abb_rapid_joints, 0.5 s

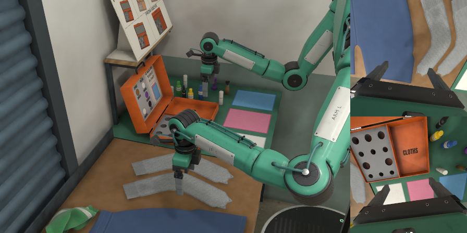R joints 24 -7 -6 89 -4 -113 6, 598 -159 177, 0 0 -100, 0 -100 0, 110. L joints 21 53 -31 99 55 -91 25, 523 419 173, 0 0 -100, 0 -100 0, 110. Torso joints 836. Base. Camera 251 1264 999, 28 -78 -55, -95 -32 -3
T_ROB_R: MoveAbsJ [23.8,-6.8,-5.7,88.6,-4.3,-112.9,6.3], vmax, fine, tool0;
T_ROB_R: g_MoveTo 110.0;
T_ROB_L: MoveAbsJ [21.5,52.6,-30.9,98.5,55.3,-91.0,25.3], vmax, fine, tool0;
T_ROB_L: g_MoveTo 110.0;
Set_torso [836.2];
Set_base [0.0,0.0,0.0];

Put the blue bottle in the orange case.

T_ROB_R: MoveAbsJ [24.1,-6.9,-5.7,89.0,-4.4,-113.6,6.3], vmax, fine, tool0;
T_ROB_L: MoveAbsJ [21.7,52.8,-30.8,98.9,55.6,-91.5,25.5], vmax, fine, tool0;
Set_torso [784.3];
Set_base [0.1,0.2,0.0];
